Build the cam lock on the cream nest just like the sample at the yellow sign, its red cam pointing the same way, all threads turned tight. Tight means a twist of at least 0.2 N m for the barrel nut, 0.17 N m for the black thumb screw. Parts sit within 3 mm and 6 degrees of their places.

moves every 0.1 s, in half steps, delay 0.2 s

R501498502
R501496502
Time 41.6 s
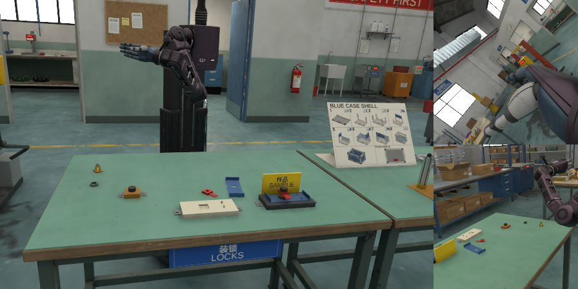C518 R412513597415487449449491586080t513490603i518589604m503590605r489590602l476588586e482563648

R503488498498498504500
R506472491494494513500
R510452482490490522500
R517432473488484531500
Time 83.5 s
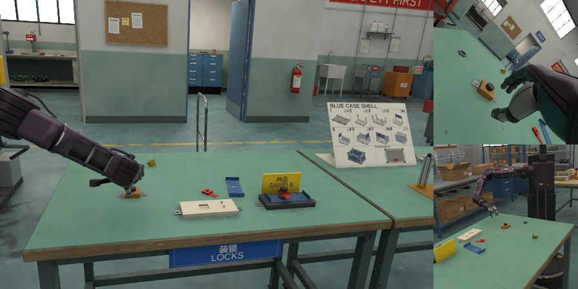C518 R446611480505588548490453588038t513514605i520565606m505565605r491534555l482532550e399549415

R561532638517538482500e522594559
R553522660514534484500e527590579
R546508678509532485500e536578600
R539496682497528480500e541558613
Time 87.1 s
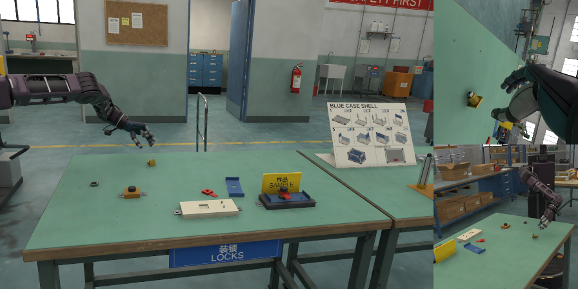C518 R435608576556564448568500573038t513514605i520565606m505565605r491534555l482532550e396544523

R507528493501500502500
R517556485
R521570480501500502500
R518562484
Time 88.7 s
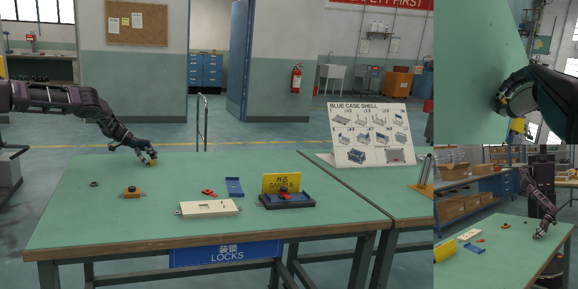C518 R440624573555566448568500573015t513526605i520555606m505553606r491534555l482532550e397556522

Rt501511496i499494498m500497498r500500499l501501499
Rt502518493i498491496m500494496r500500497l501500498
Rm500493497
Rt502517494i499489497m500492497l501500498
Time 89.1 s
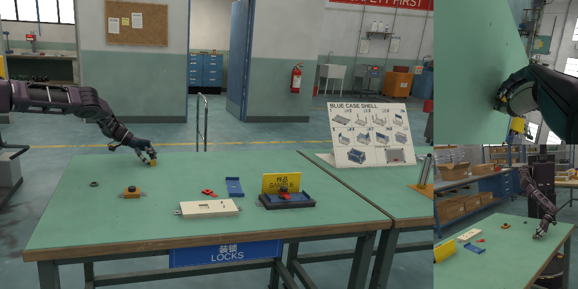C518 R440624572555566448568500573012t512528604i520553605m505552605r492534553l482533548e397556522

Ri499489497r500500498l501500498
Rr500500498
R497496499r500500498l500500498
R497492499504500502500
R497484499511500510500r500500498l500500498
R501480497519500519500t502512496i499493497m500495498r500501498l500501498
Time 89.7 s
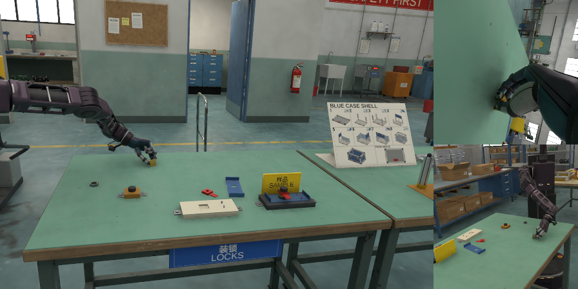C518 R440624572555566448568500573011t512528604i520553606m505552605r492534550l483533546e397555521

R502478496528500530500
R503482493535500537500t502513496i498492497r500501498
R504482495542500542500t503515495i498491498m499494498r500501499l500501499
R505486492546500549500t503517494i498490497m499494497
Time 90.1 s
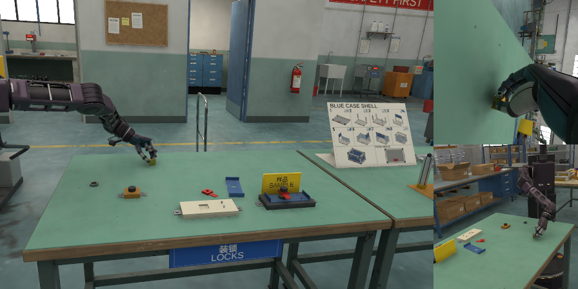C518 R440621572544580458568501573011t512528604i520553605m506551605r492535548l482534543e405550513

R506488491550500551500m499493497e546492411
R506492491551500553500i498489496r499501499l500501500
R505494492551500553500
R505498492550500551500
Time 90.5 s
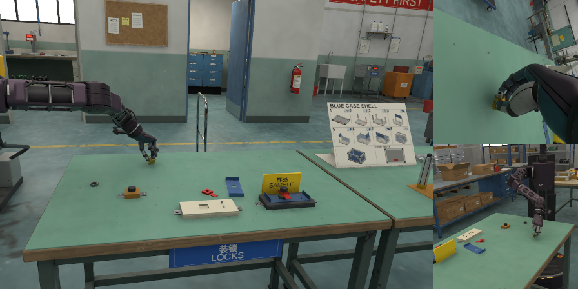C518 R440620572515598486568501573011t513528604i520553606m505551605r492535548l482535543e414548497

R506500491546500549500
R507500493542500542500
R506500494535502535500
R502500496524502523500
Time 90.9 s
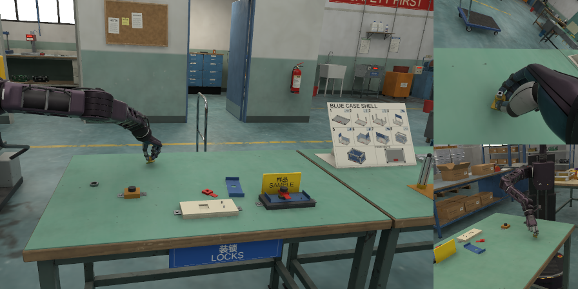C518 R440619571477595520568501574011t513528604i519553605m504551605r491536547l482535543e418554485

R499500498512500512500
hold
hold
hold
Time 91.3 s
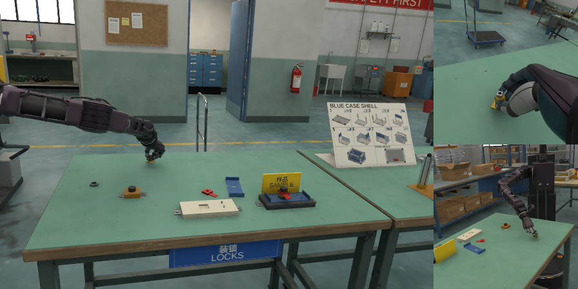C518 R441619571468590530568500573011t513528604i519553605m504551605r491536547l482535543e417558481

R499504498509500506500
R501508497517500513500
R500512496524500516500
R500512496523500514500
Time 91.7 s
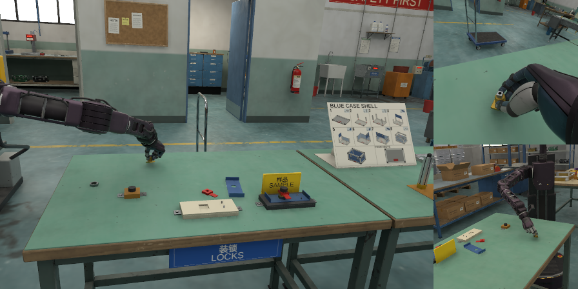C518 R441620571464587534568499573011t513528604i519553605m504551605r491536547l482535543e417561480

R499512498520500514500
R499510498516500511500
R497508499511500507500
R497506499508500502500
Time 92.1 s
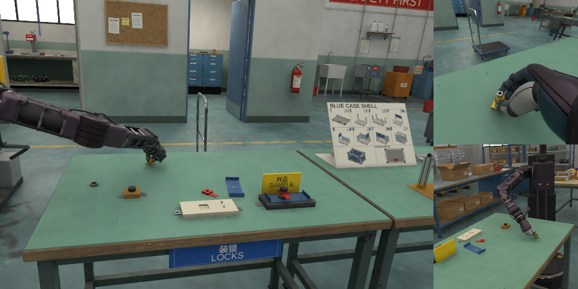C518 R441622571457579544568496573011t513528604i519553605m504551605r491536547l482535543e415570478

hold
R497502499
hold
Rt501517494m500495498
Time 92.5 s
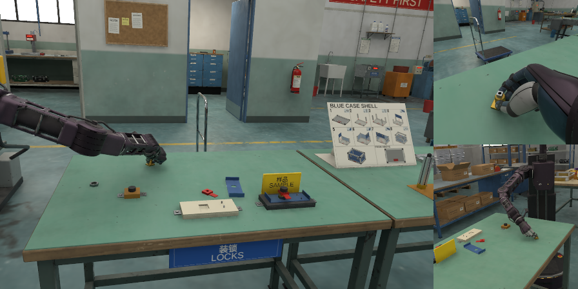C518 R441623571455575548568494573011t513528604i519553605m504551605r491536547l482535543e414573477

hold
Rt500509497i500494498m500497499
R497502499498500501500t501500500i500499500m500499500
Rt500498500i500502500m500502500
Rt500496500i499504500m500504500
R496500500500500500500t500489500i500510500m500512500r500500501l500500501
Rt500489500i500510500m500514501r501497503l500498504
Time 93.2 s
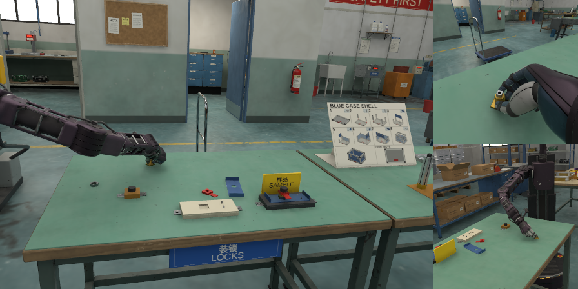C518 R441623571455575548568495573014t513527604i520555606m505551605r491536547l482535543e414573477

R498498501t500492500i500505500m501513501r500498505l500499503
Rt500497500m501505500r500499503l501498504
Ri500498500m501499500r500500502l500500503
Rm500497500r500500502
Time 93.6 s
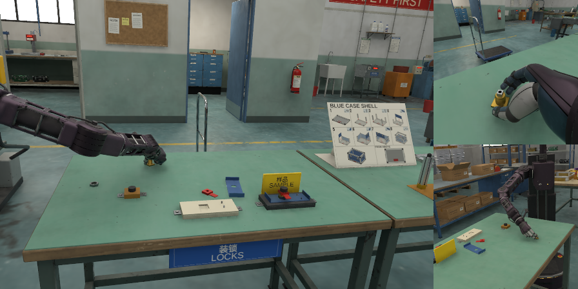C518 R441623571455575548568495573036t513516604i520564606m505566605r491534551l481534546e414573477

Rl500500501
Rr500500502l501500501
R496498500498502492500r500500502
R495496503491504482500
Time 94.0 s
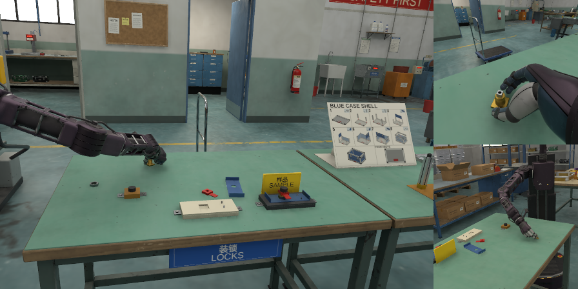C518 R441623571455575548568495573034t513516604i520562606m505563605r491534553l481534548e414573477

R495494503488504472500r500500502l500499501
R492494502487504471500
R491494501487504471500e514448503
R489494502487504471500e506486501
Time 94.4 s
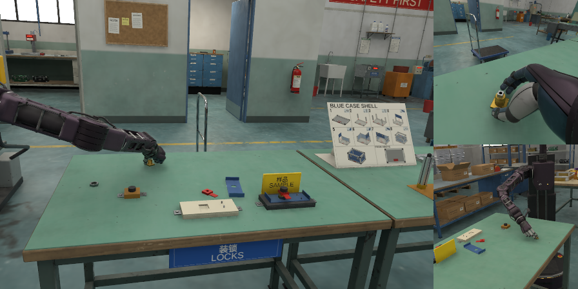C518 R441623571466583544569490572034t513516604i520562606m505563605r492534555l482533550e417565477

R489498505481504462500e493530493
R490498506476508449500e485548495
R490498506476510442500
R493496507478510445500
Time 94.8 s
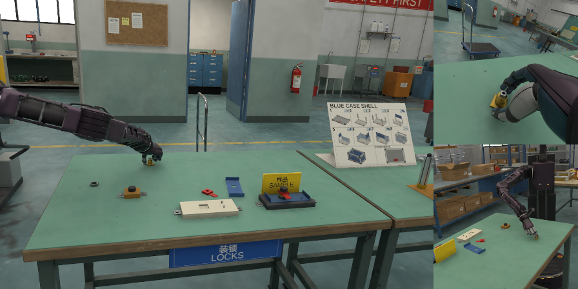C518 R440623572491594533567481572034t513516604i520562606m505563605r492534556l482533550e416566477

R493498507484508458500
R495498503490504476500
hold
hold
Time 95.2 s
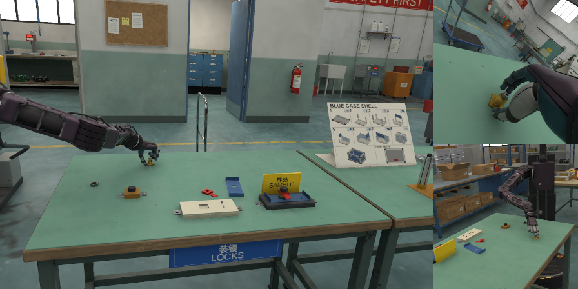C518 R440623572520595523564469571034t513516604i520562606m505563605r492534556l482533550e414571480

hold
Rt500504500i500495500m500497500
Rt500512500i500487500m500488500
Rm500488500
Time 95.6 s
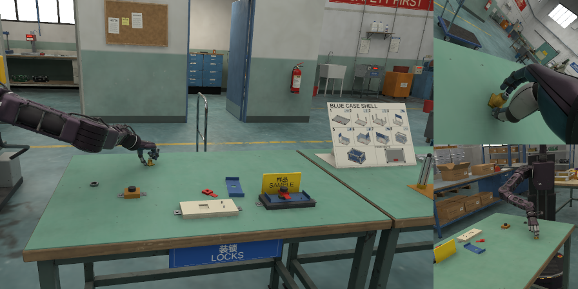C518 R440623572521595522563469571030t513517605i520560606m505561605r492534556l482533550e414571480

Rt500507500i500493500m500495500
Rt500499500m500498500
Rt500506498i499495498m500497499r500500499
Rt501513496i499491497m500494497r500500497l501500498
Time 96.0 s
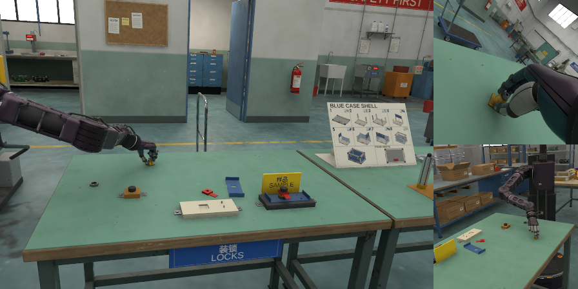C518 R440623572521595522563469571016t513524605i520552606m505553605r492534556l482533550e414571480

Rt502518493i498490496m500492496
R498498501t502517494
R498484501t502517494i498490496m499493497r500500498l501500498
R498466501i498490497r500500498
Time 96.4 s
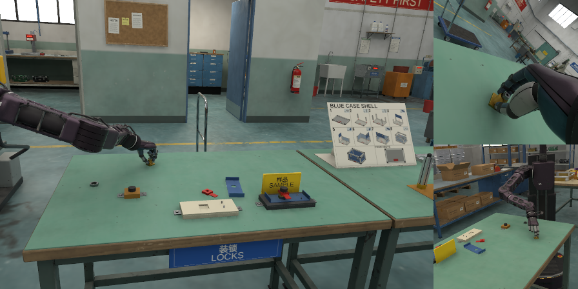C518 R440623572521595522563469571011t513527604i520550605m506551604r492534553l482533548e414571480

R497452499r500500498l501500498
R497448499r500500498l500500498
R497462499
R498480501r500500498l500500498
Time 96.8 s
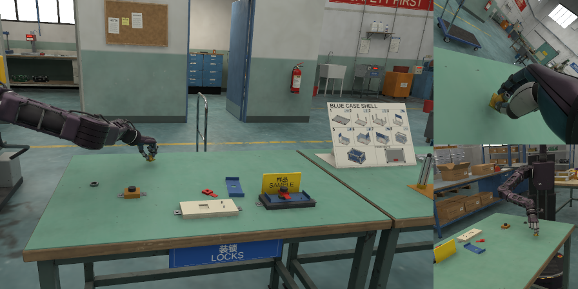C518 R440614572521595523563469571011t513526604i520550606m504550604r492533550l483533546e415568479

hold
hold
R508480483500504500500
R519464462502508499500r500501499l500501499e511476465
R536462433502514496500e512474443
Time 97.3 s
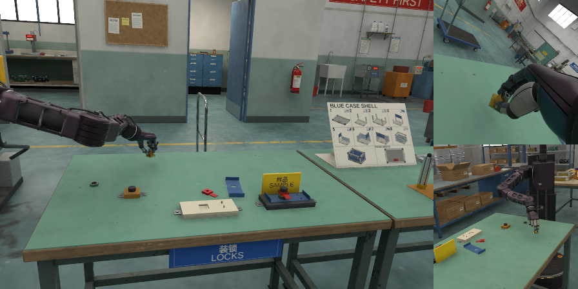C518 R440612572521595522564469571011t513526604i520550606m504550604r492533549l482533544e416566478

R547474415501518494500e508480429
R558484399503522493500e502488419
R562488391502522492500m500494498r500501499l500501500e497490415
R566492385502524492500e493490415
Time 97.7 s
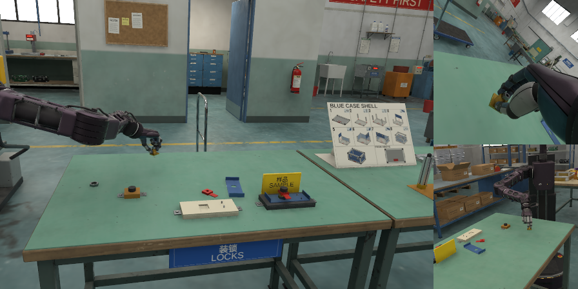C518 R448607559525594521569467564011t513526604i520549606m504550604r492534548l482534543e418562465

R564492386502524492500e488488416
R566494385506524494500e485484418
R566494385507522496500r499501499
R567498384507522500500
